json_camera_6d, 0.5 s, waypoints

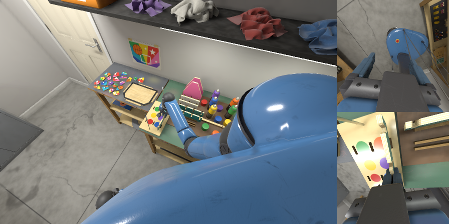R -27 24 931, -13 48 87, 90 42 -10, 8. L -261 494 701, 0 53 85, 86 -43 27, 94. Base. Head -28 58. Camera 1741, 0 -53 -85
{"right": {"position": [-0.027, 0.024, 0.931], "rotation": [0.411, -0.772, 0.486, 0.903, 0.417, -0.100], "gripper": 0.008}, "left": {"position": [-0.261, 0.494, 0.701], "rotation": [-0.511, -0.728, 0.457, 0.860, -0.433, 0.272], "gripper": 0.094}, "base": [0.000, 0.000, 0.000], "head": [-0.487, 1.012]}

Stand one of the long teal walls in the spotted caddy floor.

{"right": {"position": [-0.025, 0.030, 0.936], "rotation": [0.412, -0.771, 0.485, 0.903, 0.418, -0.101], "gripper": 0.000}, "left": {"position": [-0.261, 0.494, 0.700], "rotation": [-0.511, -0.728, 0.457, 0.860, -0.433, 0.272], "gripper": 0.094}, "base": [0.000, 0.000, 0.000], "head": [-0.489, 1.011]}
